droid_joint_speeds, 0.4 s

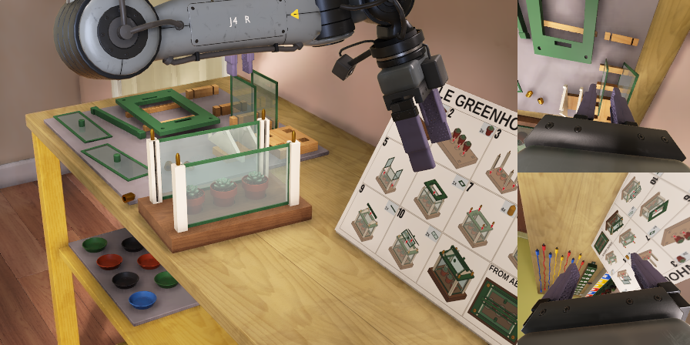R joints -13 20 -15 113 22 -81 34, 405 -304 261, 32 -22 -92, 56 83 0, 94. L joints -10 -8 38 96 3 -83 -112, 280 440 147, 0 0 -100, 94 34 0, 28. Torso joints 726. Base. Camera -17 -1251 688, 18 89 -42, 98 -20 0

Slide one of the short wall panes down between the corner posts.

[0.00, 0.00, 0.00, 0.00, 0.00, 0.00, 0.00, 0.00, 0.01, 0.01, -0.02, -0.11, 0.00, 0.09, 0.02, 0.71, 0.000, 0.000, 0.000, 0.000]
